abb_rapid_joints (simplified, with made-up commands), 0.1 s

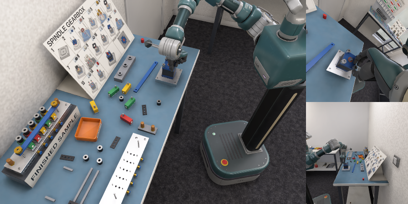R joints 122 19 -125 92 -57 106 1, 474 -112 105, -1 1 -100, -56 -83 0, 19, tips 15 30 124, 23 64 125, 6 64 125, -10 41 66, -22 39 59. Torso joints 601. Base. Camera 713 699 915, -11 -60 -79, -99 17 0
MoveAbsJ [122.2,19.4,-124.8,92.1,-56.8,106.2,1.2], v10, fine, tool0;
g_MoveTo 19.1;
Set_thumb [15.0,29.8,124.0];
Set_index [23.5,63.5,125.1];
Set_middle [6.0,64.3,125.1];
Set_ring [-9.9,40.6,65.5];
Set_little [-21.5,39.0,59.2];
Set_torso [601.2];
Set_base [0.0,0.0,0.0];

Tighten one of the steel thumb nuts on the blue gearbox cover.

MoveAbsJ [122.1,19.2,-124.8,91.9,-56.8,106.2,1.3], v10, fine, tool0;
g_MoveTo 18.2;
Set_thumb [15.1,30.8,123.9];
Set_index [23.5,62.6,125.2];
Set_middle [6.0,63.3,125.1];
Set_ring [-9.9,40.5,65.2];
Set_little [-21.1,38.9,58.9];
